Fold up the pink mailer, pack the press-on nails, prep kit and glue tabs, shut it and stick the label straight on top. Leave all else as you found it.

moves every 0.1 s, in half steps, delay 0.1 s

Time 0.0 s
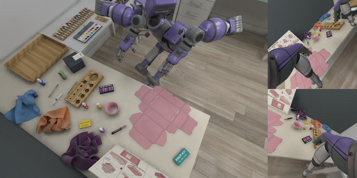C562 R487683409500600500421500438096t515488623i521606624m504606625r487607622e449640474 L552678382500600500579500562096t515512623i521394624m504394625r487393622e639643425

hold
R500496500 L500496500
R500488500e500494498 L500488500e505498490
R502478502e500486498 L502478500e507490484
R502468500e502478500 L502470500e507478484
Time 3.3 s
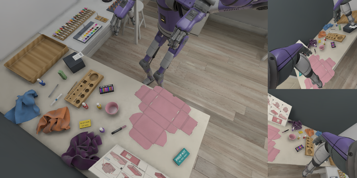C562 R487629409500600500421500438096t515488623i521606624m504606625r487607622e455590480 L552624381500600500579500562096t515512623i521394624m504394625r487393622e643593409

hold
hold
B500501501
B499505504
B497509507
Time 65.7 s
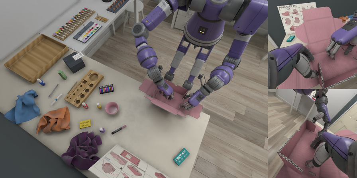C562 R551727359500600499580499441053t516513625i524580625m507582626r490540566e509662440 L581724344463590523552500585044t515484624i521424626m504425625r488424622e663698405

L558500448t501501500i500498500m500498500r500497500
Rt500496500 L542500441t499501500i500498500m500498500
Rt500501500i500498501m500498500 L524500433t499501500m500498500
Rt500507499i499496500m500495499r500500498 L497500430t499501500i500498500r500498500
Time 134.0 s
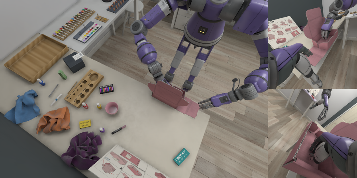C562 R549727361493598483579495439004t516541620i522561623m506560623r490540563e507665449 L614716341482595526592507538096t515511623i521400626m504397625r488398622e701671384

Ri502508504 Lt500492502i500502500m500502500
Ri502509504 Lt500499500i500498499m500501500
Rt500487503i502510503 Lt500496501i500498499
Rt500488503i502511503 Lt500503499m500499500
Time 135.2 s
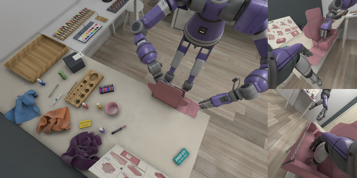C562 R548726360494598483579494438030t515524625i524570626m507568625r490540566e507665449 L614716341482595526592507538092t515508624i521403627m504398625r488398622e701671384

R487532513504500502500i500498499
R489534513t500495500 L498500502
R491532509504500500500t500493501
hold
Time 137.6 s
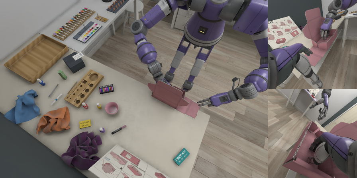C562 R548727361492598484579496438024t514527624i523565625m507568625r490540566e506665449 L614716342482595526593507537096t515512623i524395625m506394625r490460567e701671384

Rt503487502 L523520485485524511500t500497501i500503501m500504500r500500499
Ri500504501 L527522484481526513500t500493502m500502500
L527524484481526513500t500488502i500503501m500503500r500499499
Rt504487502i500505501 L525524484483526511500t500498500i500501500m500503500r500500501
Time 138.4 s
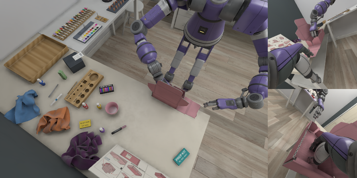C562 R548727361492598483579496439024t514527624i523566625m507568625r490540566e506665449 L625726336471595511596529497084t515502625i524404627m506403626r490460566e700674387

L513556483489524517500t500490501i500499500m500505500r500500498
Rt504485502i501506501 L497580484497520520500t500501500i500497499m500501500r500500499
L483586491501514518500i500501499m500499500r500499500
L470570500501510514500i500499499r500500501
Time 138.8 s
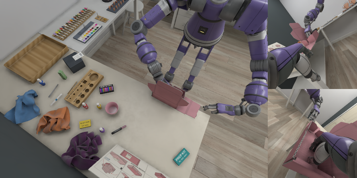C562 R548727361492598483579496438024t515527624i524566625m507568625r490540566e506665449 L626739332460591511588542480078t515498625i523404627m506406626r490460565e690680384

L463548508501510508500i500496498
Rt504484502 L457528515502508502500i500495498
L463504514500504500500i500495498
Ri500506501 L480480507t500497501i501492498m500501500
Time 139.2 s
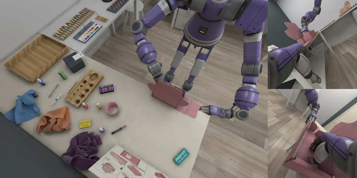C562 R547727361492598483579496438025t515527624i524567625m507568625r490540566e506665449 L618748335455588515584548474082t515502625i523405627m506404626r490460566e677684380

L494464502t500488501i500497499m500506500r500500498
L496460500t501477501i500504501m500511500r500500497
L492460503t501471499i499511502m500514499r500500497
L488462505t500511499i500499499m500494500r500500502
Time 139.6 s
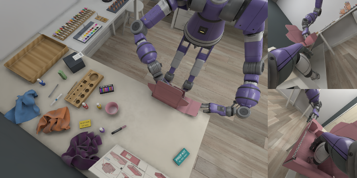C562 R548727361492598483579496438025t515527624i523568625m507568625r490540566e506665449 L616740336455588514584547474064t515487626i523405627m506412626r490460564e681684382

L487470507i501494498m500487500
Rt504483502 L492484503i501494498m501484500
Ri501505501 Li501500499m501490499
L498502498
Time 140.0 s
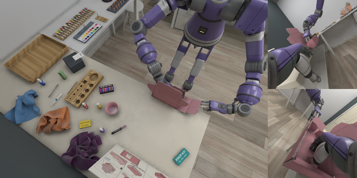C562 R547727361492598483579496438025t515527624i523568625m507568625r490540566e506665449 L614735337455588514584547474084t515501625i524403626m506402626r490460566e684683383

R493532510 Lm500497499
hold
L496502500m500500499
L484504507500502500500m500501500
L469504516
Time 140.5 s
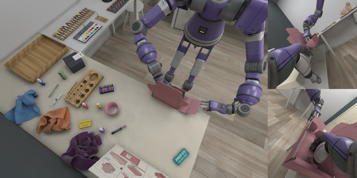C562 R547727361492598483579496438025t515527624i524568625m507568625r490540566e506665449 L614735337455588514584547474085t515502625i524405626m507400625r490460566e684683383

L463504520500502498500t500499500m500502501e496504504
L460502521t500491501i499504500m500505500r500500498
Ri501505502 L467490518500502500500t500482501i499508501m500509500r500500497
L473478514500504500500t501478501i499511501m500511500r500500497
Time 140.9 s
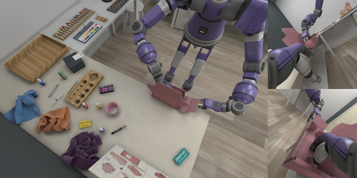C562 R548727361492598483579496438025t515527624i524568625m507568625r490540566e506665449 L606735342455588515584547473077t515498625i524407626m506405625r490460565e683685384

L476474506500506500500t501477498i499512500m500512499r500500497
Rt504484502 L474476500500506500500t501484497i500511499m500510499r500500497
Ri501506501 L472478498500506500500t499510499i501500499m500502500r500500503
L470478498500508500500t499512500i501500499m500501501
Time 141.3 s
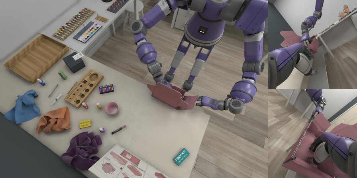C562 R548727361493598483579495438025t515526624i524567626m507568625r490540566e506665449 L601730343456588517583547470038t516473624i523421626m506419625r490460562e681685383

L466480502500508500500t499517501i501494500m500495501
L462482503502508502500t500504500i500501500m500499501
L462484505502510504500t500503500i500499500m500497500
L460484503502510504500t500498500i500502500m500502500
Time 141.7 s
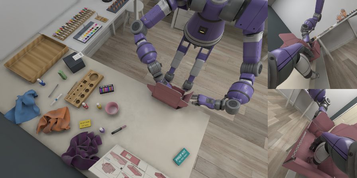C562 R548727361492598483579495438025t515527624i524567626m507568625r490540566e506665449 L594725344456587520580549464057t515489625i524417626m507418626r490460566e677685380

Rt504485502 L462488501504510504500t500496500m500502499
L466490498504512504500t500490499i500504500m500504499r500500498
L480486497504510504500t501482497i499508499m499507498r500500497
L492480497504508506500t501479496i499511499m499509498
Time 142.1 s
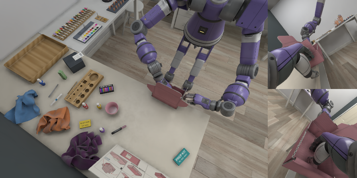C562 R548727361492598483579495438025t515527624i524567626m507568625r490540566e506665449 L586722345455585526575552459046t515483624i524420626m507424624r490460565e670685376

Ri501506500 L498476498503506508500t501480495i499512498m500509498r500500497
L500474498504504506500t499511502i501498501m501494502r500500503
L498472498506502506500i501494501m501490503
L498468498505500508500t499515503i501496501m500490503
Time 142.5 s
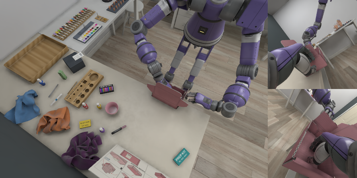C562 R548727361492598483579496438027t515527624i524570625m507568625r490540566e506665449 L586716345451582530570557458027t515471623i523428625m506429624r490460564e668684374

L492474503509500513500t500508501i500497500m500491502r500500501
Ri500502501 L483484509513500519500t500502500i500499500m500495501
Ri500501501 L477494513513500521500t500503500i500497500m500494500
L473502514511500519500m500497500
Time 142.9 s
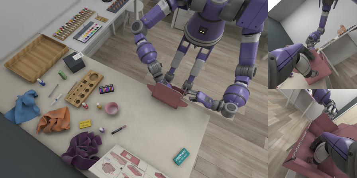C562 R548727361492598483579496438027t515527624i524570625m507568625r490540566e507665449 L584710347442573536563568462046t515483624i524424625m506420626r490460566e667685375

Ri500501501 L471508516509500513500t500502500i500498500
Ri500500501 L469512518t500502500i500497500m500496500
L469514518495500490500t500502500i500496500
Rt504486502 L471514516486500475500
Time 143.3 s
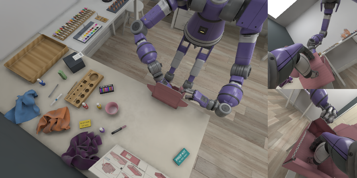C562 R548727361492598483579496439027t515526624i524569626m507568625r490540566e507665449 L578711350437567539558574466050t515485624i524422625m506419625r490460566e662687378

L477512513482500469500i500497500
Rt504487502i499500500 L481510509480500467500t500499500i500501500m500501500
L488508505480500469500i500503500m500504500e513484479
L492508501482500473500m500505500
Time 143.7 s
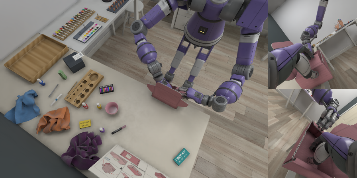C562 R548726361493598483579495439027t515526624i524568626m507568625r490540566e507665449 L574714353455585528572553456052t515486624i524420625m506417625r490460566e663686376

Rt504487502i500499500 L494508500489500481500i500500501m500502500
Lt501492499i500503499m500503499r500500499
Rt504487502i501499500 Lt501491499r500500497
Ri500498499 Li500504499m500504499
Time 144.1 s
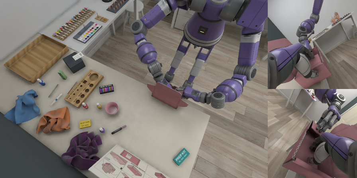C562 R548727361492598483579496438027t515526624i523569626m507568625r490540566e506665449 L574715353464591522578542453048t515483624i524422625m507419625r490460566e665684373

Rt504488501 Lr500500497
Rt504488501i500498499 L496502500498500500500i500503500r500499498
L496504500495500490500m500502500
L494508500489500479500t500493499m500502500
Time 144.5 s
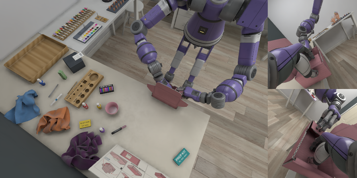C562 R548727361492598483579496438026t515526624i524567625m507568625r490540566e506665449 L574715353465591521578541453044t515481624i524424625m507422624r490459562e665684373

L492510501484500473500i499503500
L492510501482500473500m500502500
Rt505488502 L492512501484502473500t500494500i500503500m500502500
Rt505489502 L492514501484500471500t500493500i500503500m500503500
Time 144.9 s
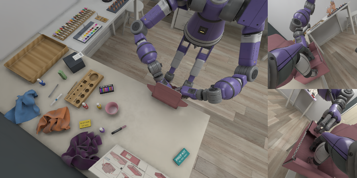C562 R548727361492598483579496438026t515526624i524567625m507568625r490540566e507665449 L574717353484598510584519449039t515479624i523426625m507424624r490459562e663681370

L492516501484500471500t500495500m500502500
L494518502484500473500t500495499
Ri500499501 L494520502482500471500t500494499i500502500m500502500r500500501
L496520500482500471500t501493499
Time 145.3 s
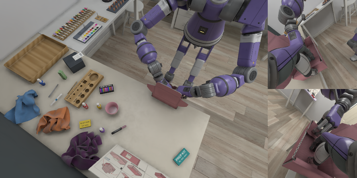C562 R548727361492598483579496438026t515526624i524567625m507568625r490540566e507665449 L574720353505600498585495448035t515477624i523429625m507426624r490459562e658679366

L496518500484500471500t501492499i500502500m500502500
L496518500484500471500t501491499i500503500m500503500
Rt504490503 L498514500485502477500t501491499i500504500m500503500r500500499
Rt504491502 L498510498489502483500t501489498i500504500m500504500
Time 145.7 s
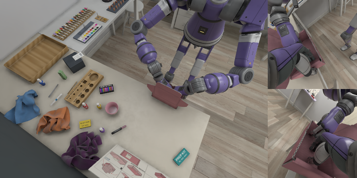C562 R548727361493598483579495438026t515526624i524566625m507568625r490540566e506665449 L574723352526595485582470451029t515474624i523431625m507429624r490459563e651677364

L500510498491500483500t501488497i499504499m499504499
Rt504490502 L498510498491500483500t500487497i499505499m499505499
L500510496495500488500t501486496i499506499
L502510494498500496500t501483495m500505499r500500499
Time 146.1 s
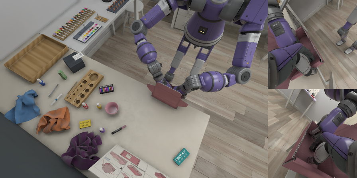C562 R548727361492598483579496438025t515527624i524567626m507568625r490540566e506665449 L575723352535591478578459452027t515474624i523433624m506431624r490459562e646676363

Ri501500500 L502510494500500500500t501482495m500506499
L502510494500500500500
L502510494500500498500t501481495i499508499m500507499
Lt501480494i499508498m500508498r500500499
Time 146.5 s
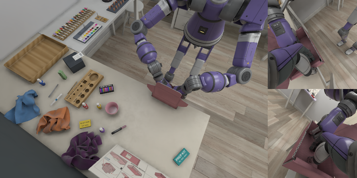C562 R547726361492598483579496438025t515527625i524567626m507568625r490540566e506665449 L575723352533592480579461452026t516472624i523433625m506431624r490459561e647676363

Rt503489502i500499500
R498502498500500500500i500499499 L498502498500500500500t501478493i499509497m499509497
Rt503489501
Lt501477492i499510497m499509497
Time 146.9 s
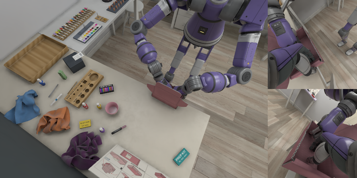C562 R547726360491598484578496438031t517521626i524567625m507568625r490540566e506665449 L575723352532593481579463452021t515469623i523434624m506432624r490459560e647676363

Rt500497500 Lt502478492i499511497m500510497r500499499
Rt499500500i500501501 Lt502479492i499512497m500510497
Rt500503500 Lt502480493i498512497m500510497
Rt500506499 Lt502481493i498512497m500508498
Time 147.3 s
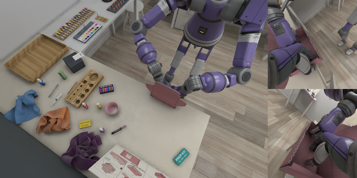C562 R547726360492598483578496438036t516516626i524567625m507568625r490540566e506665449 L575723351533592480579462452007t516461621i523440623m506439622r490458559e647676363

Rt500508499 Lt502480492i498511497m500508498r500500499
R500516504t500509499 L500506500500500498500t502477490i499513496m499509497
R499528508502498498500t500509499 L502512498t502475489i499514495m499510496
R499532510t500510499 L504514496t503474488m499511496
Rt501510499 L504512494502500500500t503472487i498515494m500511495
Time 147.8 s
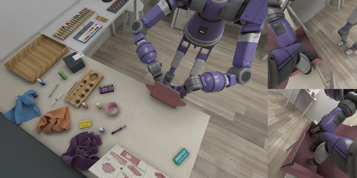C562 R547726361492598483579496438032t514520625i524568626m507568625r490540566e506665449 L575723352533592480579461452007t515462622i523441624m506440623r490458558e647676363

Rt502511499 L504512494t504471486i497515494m500512495r500500499
Rt502512499 L504512494502498500500
L506510494505500508500t503469485i497516494m499513495
Rt503513498i500498499 L509508493513500517500t503469484i497517493m499513494r500499499
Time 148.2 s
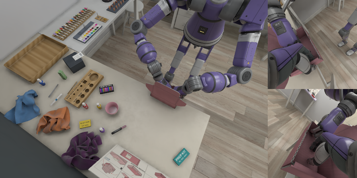C562 R547727361492598483579496438031t514522625i523569626m507568625r490540566e506665450 L575723351531593481580463452006t516462622i523442624m507440623r490458558e648676363

Rt503513498i500497499 L511508493517500523500t504468483m499514493
Rt504514498 L511506493516500525500i496519492m499515493
Rt504514498 L511506493516500525500
Rt504515498i500496500 L511504491516500525500t504469483i497521490m498516492
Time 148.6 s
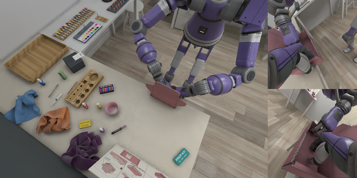C562 R547727361491598484578497438030t514523625i523569625m507568625r490540566e506665450 L575723351515599491584483449004t515459622i523440625m507440624r490457557e655678365

Rt505516497 L509504493513500517500t505469482i498523489m498518490
Ri500495499
Rt505514497
Rt504507498 L503506492500498500500
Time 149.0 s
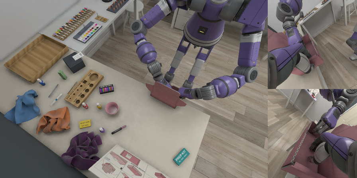C562 R547727361492598483579496439019t515532623i523566625m507568625r490540566e506665449 L576723351502600499585498448003t514458621i518440625m506439624r490456557e660679366

Rt503503500
Rt503500500i501499501 Lt505471484i502521491r500500499
Rt502496501 L500506494t504477489i503518493m500515492
Rt501494502 L496508496t503482492i502516493m500513493
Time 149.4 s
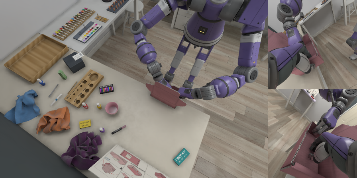C562 R548727361494598482579494439014t517537622i523565624m507568625r490540566e507665450 L576723351502600499585498448003t514458621i519440625m506439624r490456557e660679366

Rt501492502i501501502 L494510500t501485494i498514494m499512494
Rt500491502 L494512502t499486495i497513495m498510495
Rt500489502i501503502 L494516502t499487495i498511496
Rt500488502i502505501 L494520500m499507496
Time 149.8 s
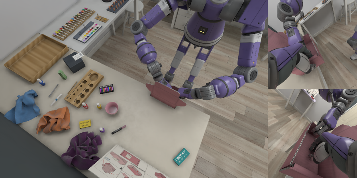C562 R548727360494598482579494439015t517535623i523563625m507568625r490540566e507665450 L575723351502600499586498448004t516460622i523441624m506441624r490456555e659679366

Rt499488502i502506501 L496516498i499508497m500505497
Rt499487503i502507502 L498510498t502483493i498506498m500504498
Rt499486503i502507502 L498504498
Rt499486503i502507502 L498500498t502485495i499506498m499503499
